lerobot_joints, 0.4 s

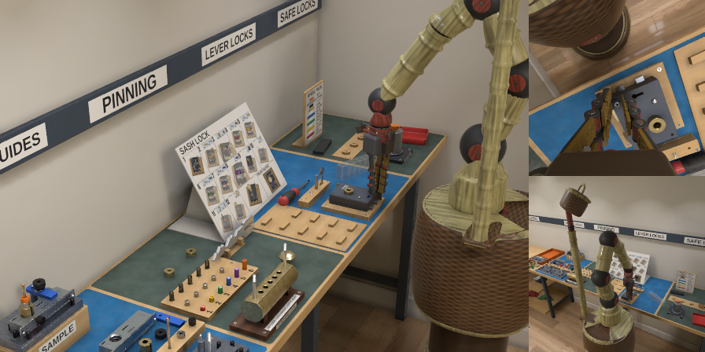R joints -3 -19 38 128 0 33 -155, 334 17 66, 1 0 -100, 38 93 0, 17. Torso joints 177. Base. Camera -401 2091 1137, 43 -79 -43, -88 -48 0
{"j1.pos": -3.0, "j2.pos": -18.8, "j3.pos": 37.9, "j4.pos": 127.8, "j5.pos": 0.3, "j6.pos": 32.6, "j7.pos": -154.9, "grip.pos": 13, "t1.pos": 176.5, "forward.pos": 0.0, "left.pos": 0.0, "turn_left.pos": 0.0}

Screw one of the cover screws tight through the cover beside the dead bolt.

{"j1.pos": -3.0, "j2.pos": -18.8, "j3.pos": 37.9, "j4.pos": 127.8, "j5.pos": 0.3, "j6.pos": 32.6, "j7.pos": -154.9, "grip.pos": 0, "t1.pos": 176.5, "forward.pos": 0.0, "left.pos": 0.2, "turn_left.pos": 0.0}
